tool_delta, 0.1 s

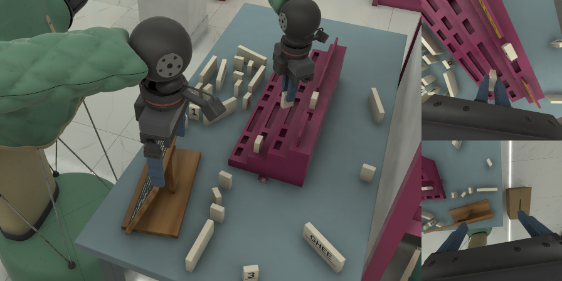R -68 571 543, 0 100 0, -24 0 -97, 110. L 194 723 891, 0 100 0, 39 0 -92, 13. Base. Camera 877, 0 70 71, 100 0 0

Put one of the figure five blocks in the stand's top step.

R500500500500500500500 L511518490500500454487 B500500500
